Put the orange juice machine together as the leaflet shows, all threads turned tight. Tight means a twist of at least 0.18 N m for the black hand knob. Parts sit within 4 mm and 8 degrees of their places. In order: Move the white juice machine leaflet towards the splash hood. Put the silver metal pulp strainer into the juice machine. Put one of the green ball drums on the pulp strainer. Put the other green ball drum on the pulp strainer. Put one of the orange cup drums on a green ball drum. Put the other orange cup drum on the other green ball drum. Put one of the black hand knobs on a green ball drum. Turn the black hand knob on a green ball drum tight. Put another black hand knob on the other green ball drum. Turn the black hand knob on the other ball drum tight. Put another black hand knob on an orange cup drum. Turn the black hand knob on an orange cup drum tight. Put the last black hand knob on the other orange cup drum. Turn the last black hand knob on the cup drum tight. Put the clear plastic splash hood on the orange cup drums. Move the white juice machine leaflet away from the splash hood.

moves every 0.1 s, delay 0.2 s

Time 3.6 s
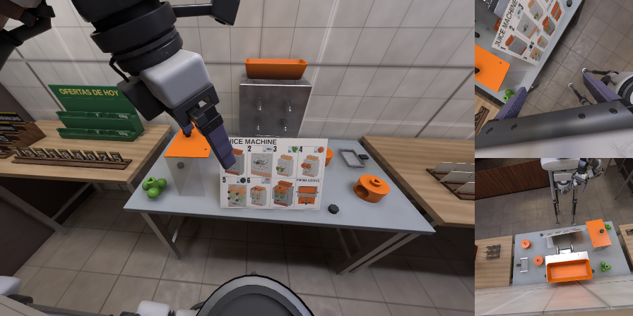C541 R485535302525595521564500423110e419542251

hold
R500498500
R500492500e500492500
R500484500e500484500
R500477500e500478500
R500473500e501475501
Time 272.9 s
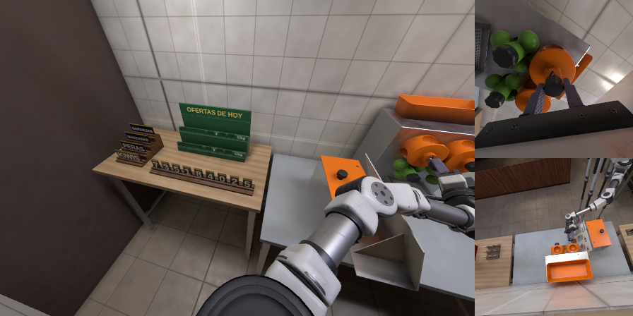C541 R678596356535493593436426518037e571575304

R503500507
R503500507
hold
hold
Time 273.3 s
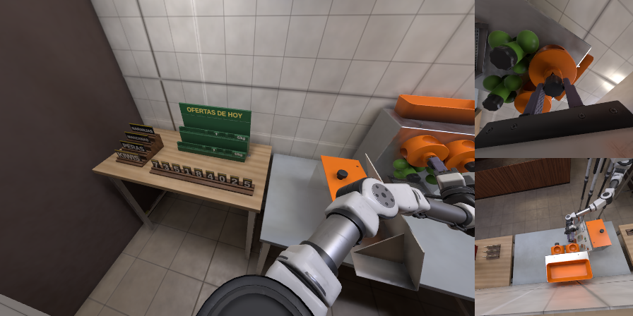C541 R679596358535493594436426518037e572576303

hold
R500499500
hold
R501498500
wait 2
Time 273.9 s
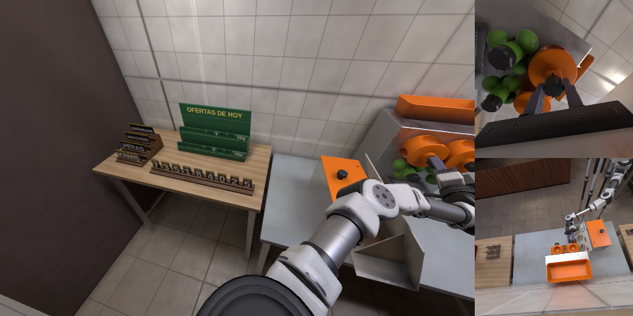C541 R680596358535493594436426518037e572577302

hold
R500500502499500500500
R501501504498500501500
R501501506
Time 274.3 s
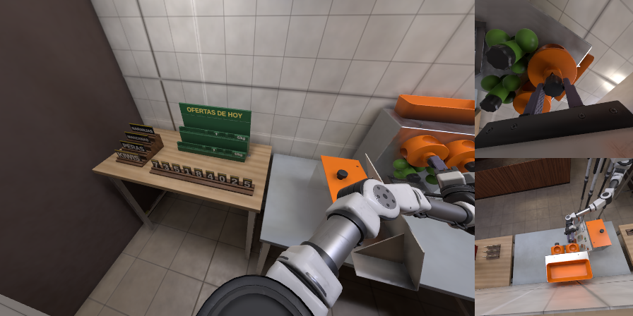C541 R680596359535493594436426518037e572576302

R502501508499500500500
R503501510
R503501512
R502502511
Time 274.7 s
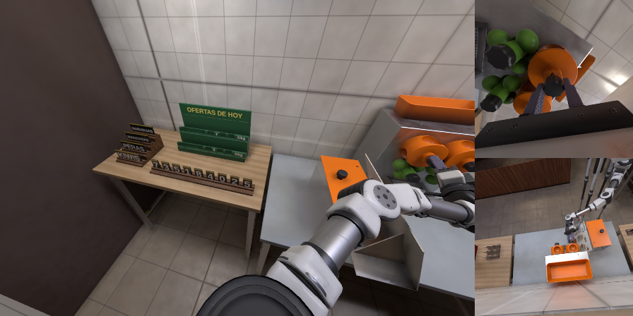C541 R681595360534495594436426519037e573577302

hold
hold
R498503505
R496504502
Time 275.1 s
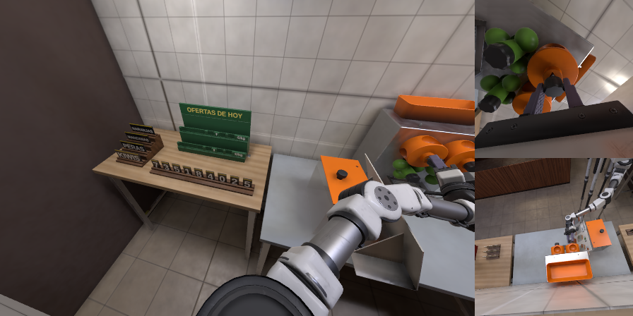C541 R681595360535495594436426519036e573577302

R496503500
hold
R497503503
R498503506
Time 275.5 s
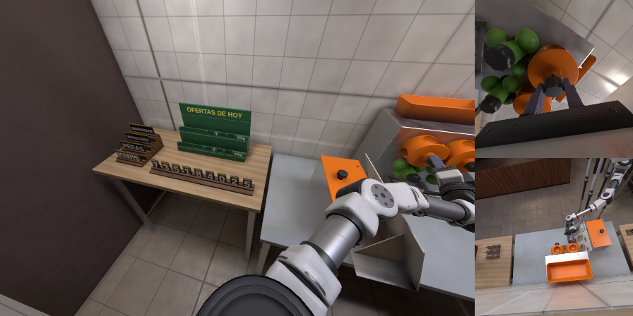C541 R680596360536494593436426520036e572577303

R498503508
R498503509
R498503508
hold
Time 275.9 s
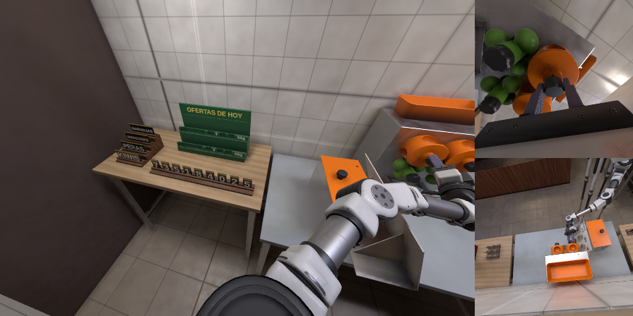C541 R680596361536494593436426520036e572577303

hold
R498503506505499522500
R498503506511499544500e497482501
R498503506515500555500e500477499
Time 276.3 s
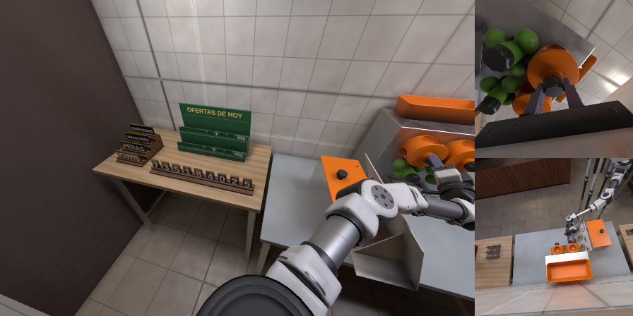C541 R681596361536494593438424519036e572577303

R498503506515500555500e501480496
R497502505515500555500e501483495
R497501505515500555500
R497501505516501556500e503495495
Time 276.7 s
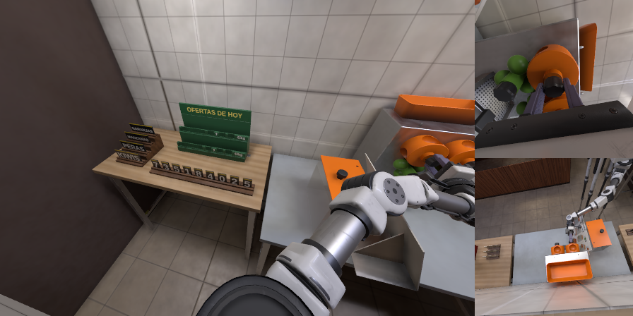C541 R681596361538504592507400501036e572569303

R497500505516501556500e507498492
R497500505516501555500e508503491
R498499505516500555500
R498499505516501555500
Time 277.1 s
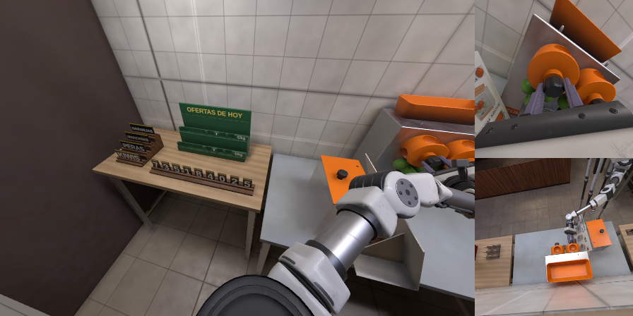C541 R680597361534513593575436482036e573566300

R498499505516501555500e512512484
R498499503516502555500e512514485
R498499503515502555500
R499499502515502556500
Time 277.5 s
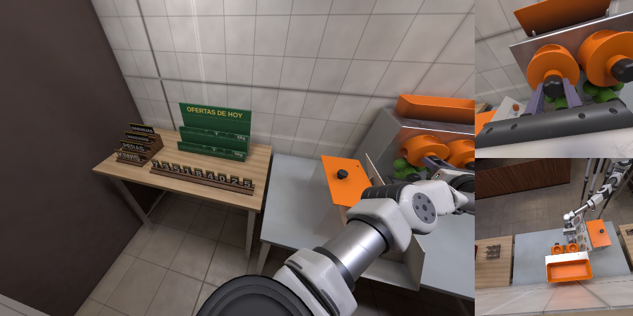C541 R680597362523515596594522475035e579570292

R500499502514502552518
R500499502510502537500
R500500502505502519500
R500500502502501507500
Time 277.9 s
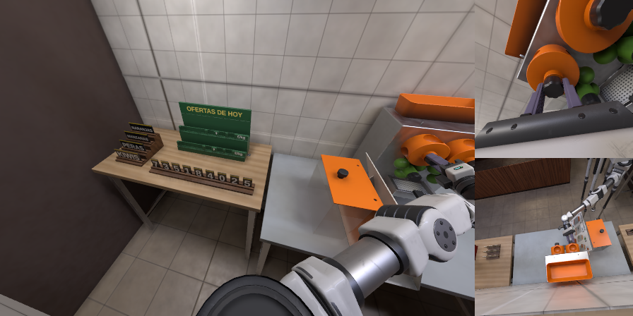C541 R679596362515510598557580483034e584575284

R501500501
hold
hold
hold
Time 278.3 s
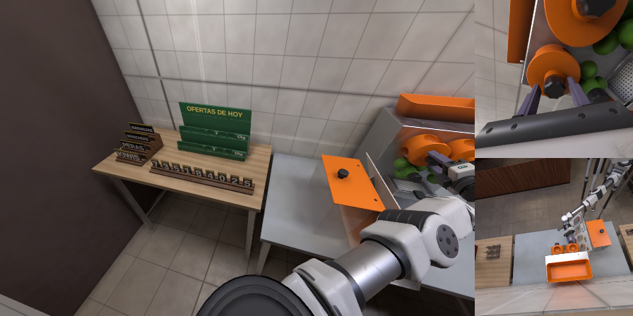C541 R679595363515509599552584485053e584576284

hold
hold
hold
R500501500
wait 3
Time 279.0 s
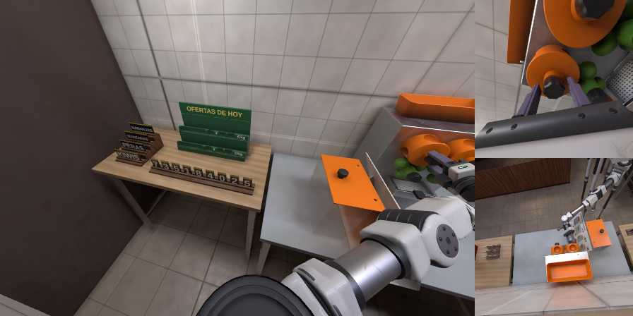C541 R680595363515509598552584484053e584576284

R500500497504506499500
R500500495507511495500e477479539
R498499497501508477500e481492534
R500499499492502459500
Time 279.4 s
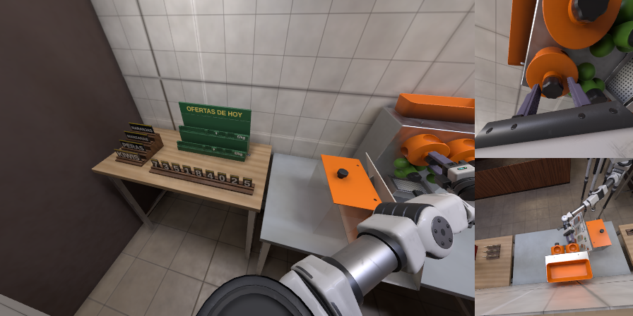C541 R680596362523504597553583485053e579571291

R501500499487499450500
R501500500486499448500
R500500500486499447500
R500499500486499447500
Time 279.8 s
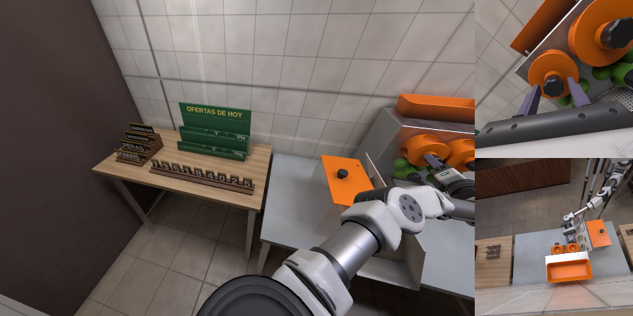C541 R680596361526502597591532475053e577575296

R500500500486499448500
R500499500486499448500e500505502
R501500500486499448500
R501499499486499447500
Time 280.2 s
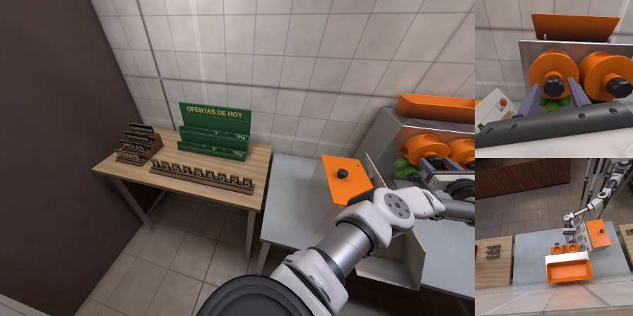C541 R680596361525502597587456478053e576578297

R501500500486499447500
R500500500486499447500
R501500500486499448500
R500500500486499448500e500507500
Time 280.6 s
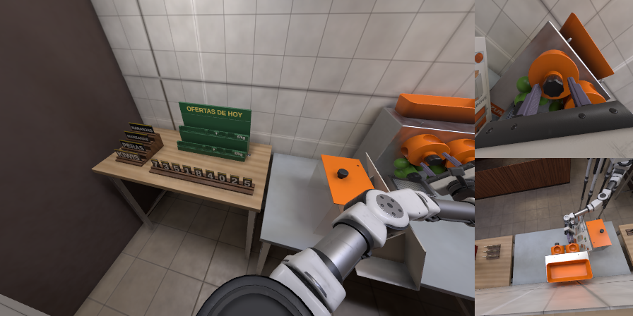C541 R680595361526502597533406493053e576582297

R501499500486499448500
R500499499486499448500
R500500499486499447500
R501500500486499447500
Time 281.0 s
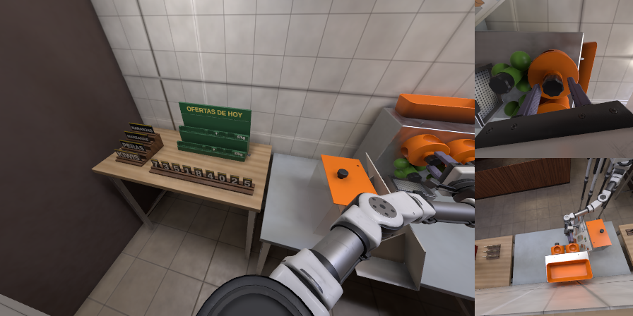C541 R680595361526502597460409512053e575586297

R501500500486499448500e500507498
R501499500486499448500
R501499499486499447500
R501500499486499447500
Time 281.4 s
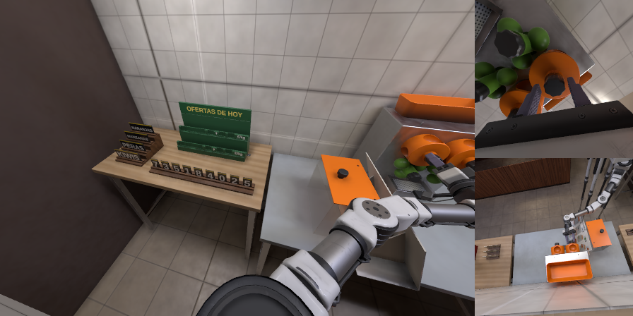C541 R680595361526502597414455524053e576588297

R500500499486500448500e499507500
R500500500487500451475
R500499501491499465500
R500501500495499482500
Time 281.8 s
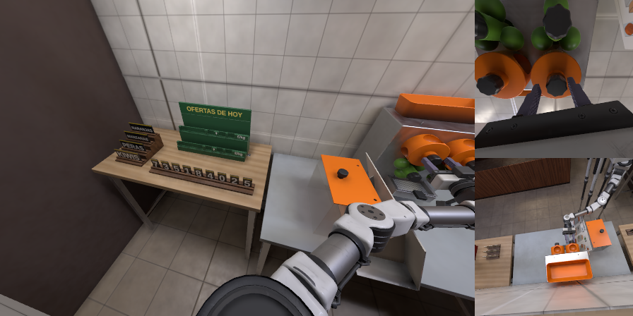C541 R681595361526501597411539523053e575593296

R500499500498500493500
hold
hold
hold
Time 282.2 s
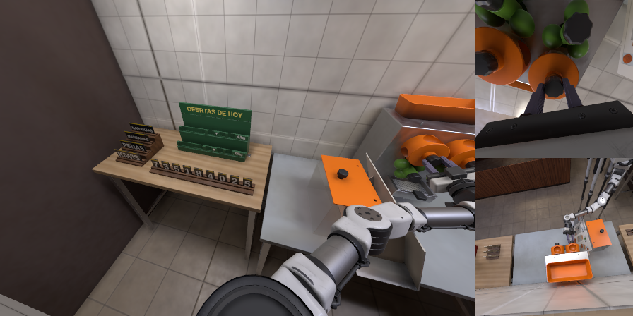C541 R680596361525502597419554520035e576594295

hold
R504498499506502521490
R504498498512502542500
R504498498515502553500e501489502
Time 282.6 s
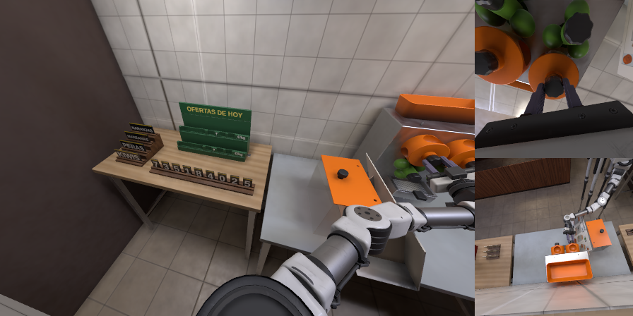C541 R680596361525502597414546521035e576593295

R504498498515502554500e501488502
R504499498514503554500e500490503
R504499498514503553500e499491503
R504499498514503554500e500492502
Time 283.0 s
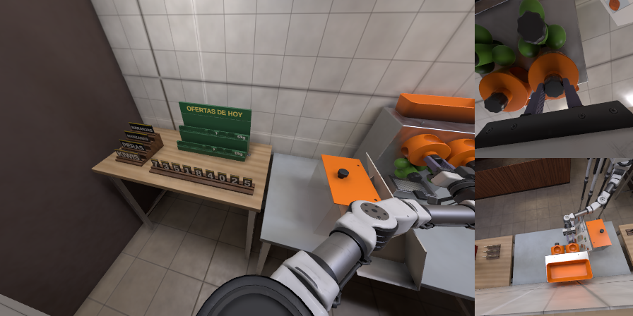C541 R680595361524502597405481524035e576590296

R503499498514503554500e498491504
R503500498514503554500
R503500498514503554500
R503500498514503554500
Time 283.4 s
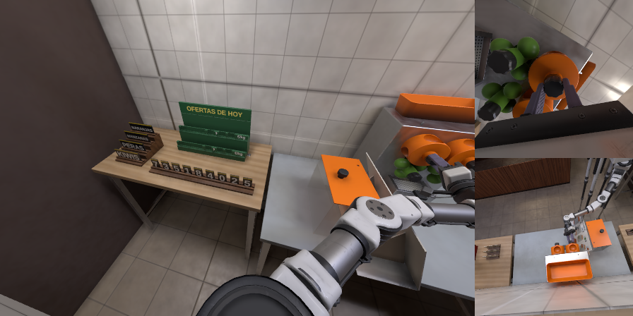C541 R680595361524501597445418515035e576587296

R502500498514503554500e500488503
R502500498513502554500
R502500498513502554500
R501499498514502554500
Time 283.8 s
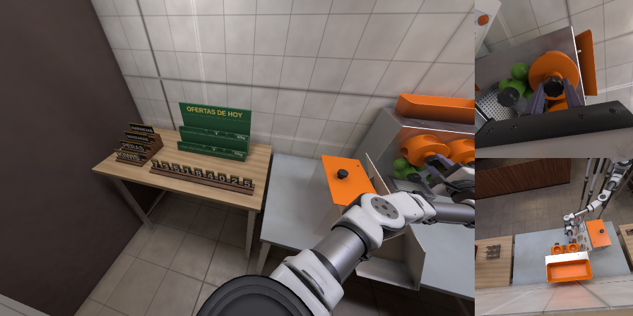C541 R680597361525501597525403494034e576584297

R501499498514502554500
R501499498514501554500e502486499
R501499498514501554500
R501498498514501554500
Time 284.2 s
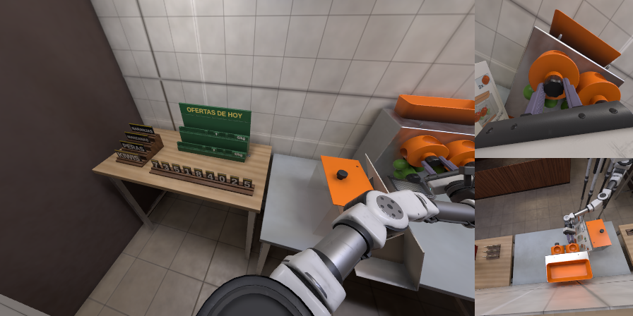C541 R680596361525501597584450479034e576579297

R501498498514502554500
R501498498514502553500
R501498498514502553500
R501497498514502553500
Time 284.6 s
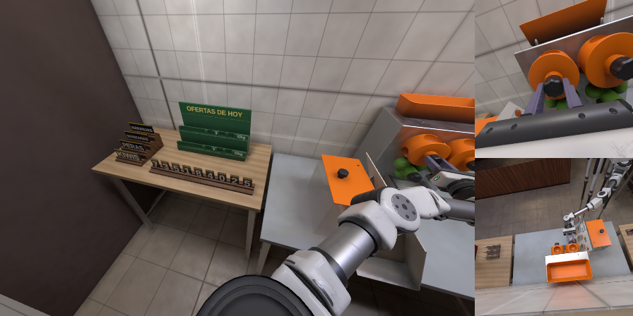C541 R680595361525502597596515475034e577576296

R502497498513502551518e503488495
R502497498510502536500
R502497498505502519500
R501497498502501507500
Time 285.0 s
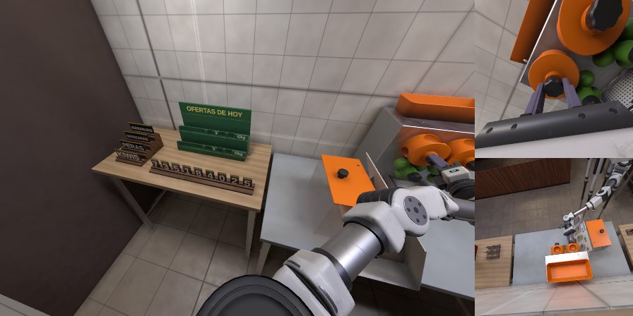C541 R680595361525502597558580484034e578572294

hold
R500501501500501501500
hold
R500500501500500500500
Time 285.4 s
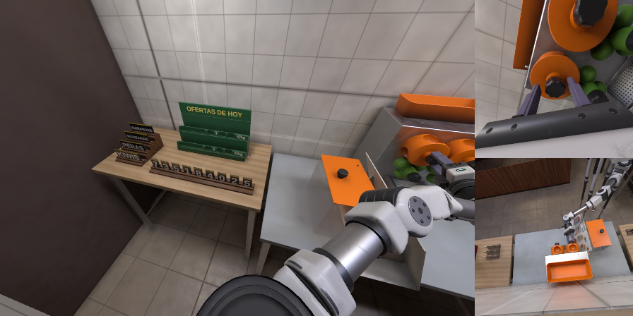C541 R680594361526502597552584485052e578571294

R500500500
hold
hold
hold
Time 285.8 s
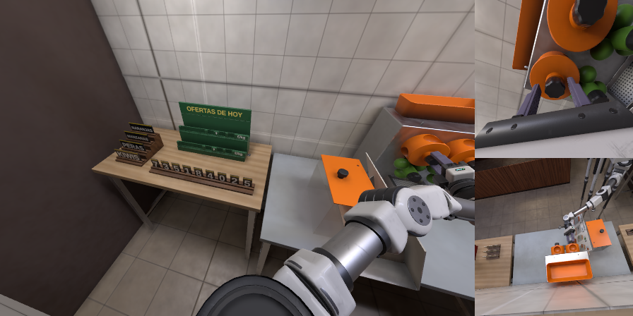C541 R680594361526502597552584485052e578571294

R500500500494500479500
R499501500489499459500
R499502501486499449500
R499501500486499448500
R499501500486499447500e497506504
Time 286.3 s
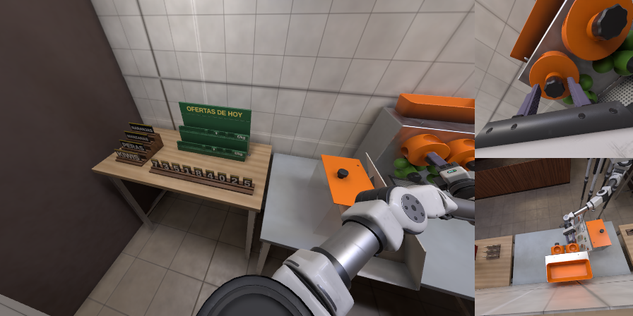C541 R680595361526502597584550477052e577574296

R499501500486499447500
R500501500486499448500
R500501500486499448500
R500500500486499448500
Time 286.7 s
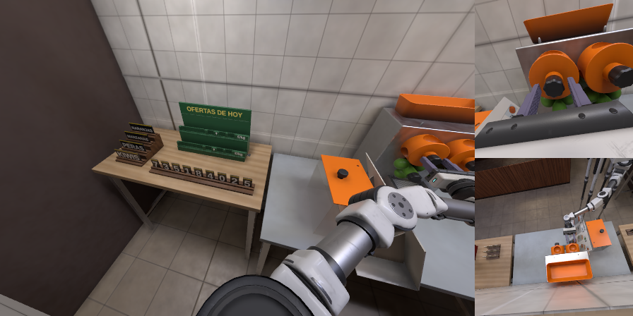C541 R680595361526502597595484475052e576576297

R500500500486499448500e497507502
R500500500486499448500
R500500500486499448500
R500500501486499447500
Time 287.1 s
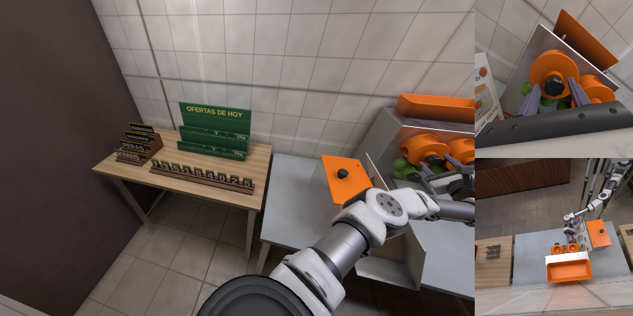C541 R680595361526502597558420486052e575580298

R500500501486499447500e499508500
R500499500486499448500
R500499499486499448500
R500500500485499448500
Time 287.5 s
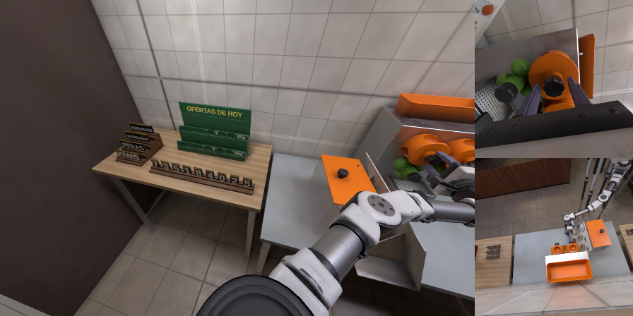C541 R680595361526501597478403507052e575584298

R500500500485499448500
R500500500486499448500e500507499
R501500500487499450475
R501499500491499465500
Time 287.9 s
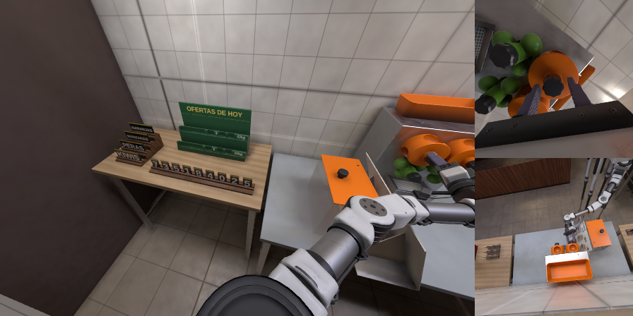C541 R680595361526502597419446523052e575589298

R500500500495500482500
hold
R499501500500500498500
hold
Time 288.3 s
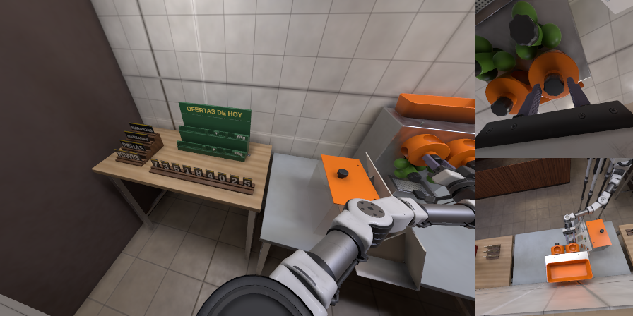C541 R680595361526502597406478526043e575590297

hold
R500500500
R500500500500500500490
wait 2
R500501500505500521500
R500501499511500542500
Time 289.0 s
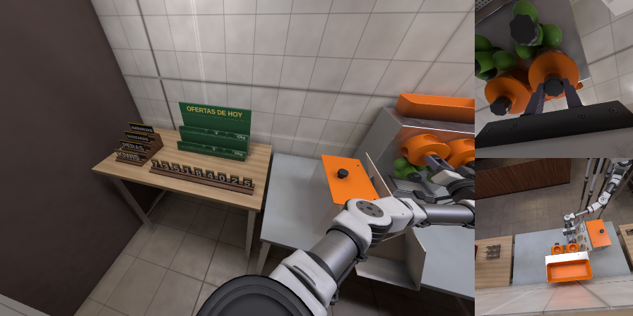C541 R680595361526501597406479526035e575590298

R501501499514501552500e500489501
R500502499514501552500
R500502500514501553500
R500502500514501553500
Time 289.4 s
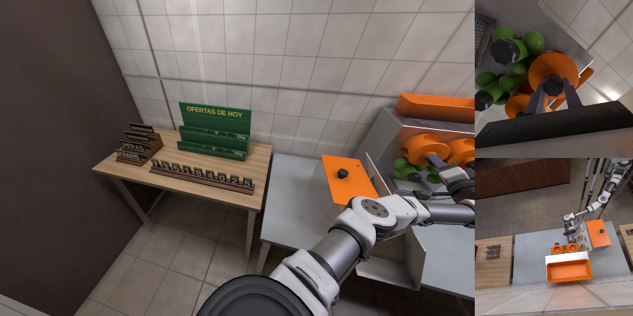C541 R680595361526501597439423517035e575587298

R500502499513501552500
R499503499513501552500e500488502
R499503499513501553500
R499503500514501553500
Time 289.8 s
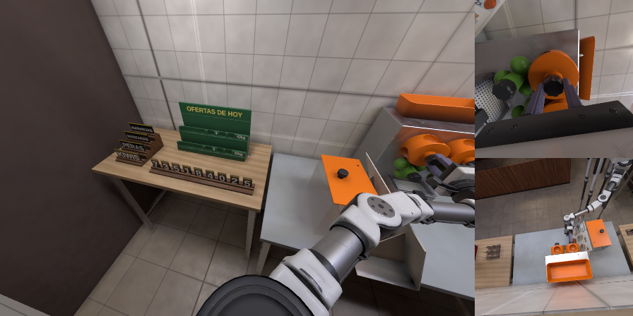C541 R680595361526501597508400499035e575583298

R499503500514500553500
R498503499514500552500
R498502499514501552500
R498502499513501553500
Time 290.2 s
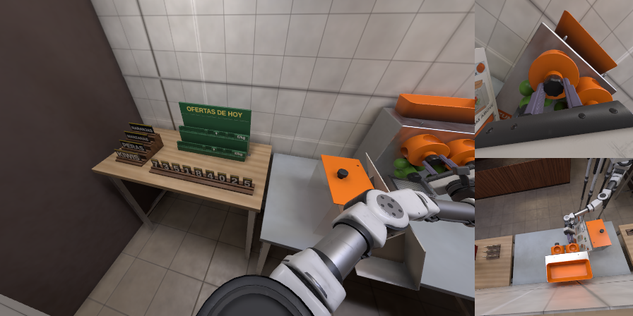C541 R680596361526501597567428483035e576581298

R498502500513501553500
R498502499514501552500
R497502499514501552500
R497501499514501553500
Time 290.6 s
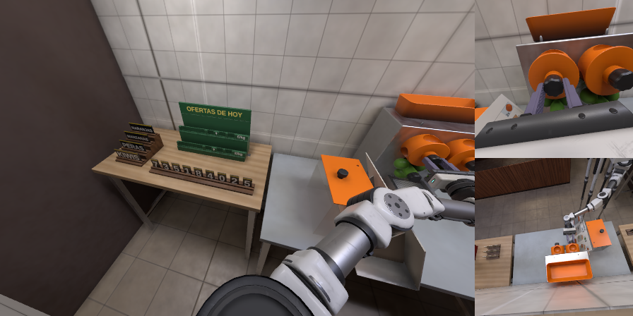C541 R680596361526501597596506474035e576577297

R497501499513501553500e503483497
R497501499512501550518
R498501499508500535500
R498501499504500519500
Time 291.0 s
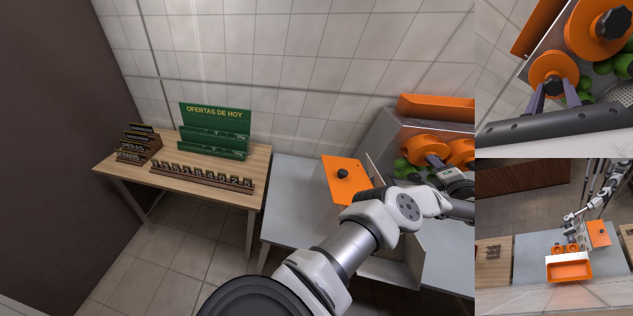C541 R679595361526501597565574482035e577572295

hold
hold
hold
hold
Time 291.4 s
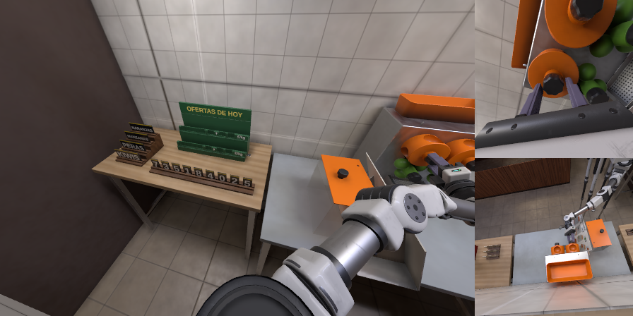C541 R679596361526501597552584485053e577571296

R500500500500500500500
hold
hold
R501500500494500479500
R501500500489499459500
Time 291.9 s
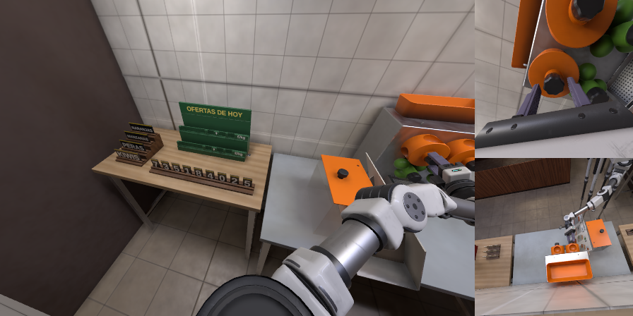C541 R679596361526502597552584485053e577571296

R501500500486499449500
R501499500486499448500e499507502
R501499500486499447500
R500499500486499447500
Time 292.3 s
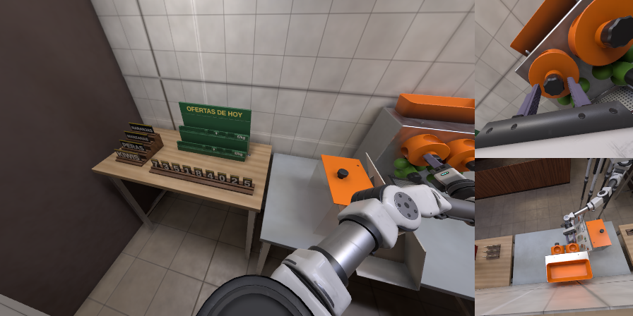C541 R679596361526502597588541476053e576574297

R500501500486499448500
R500500500486499448500e499507502
R500500500486499448500
R500499500486499447500
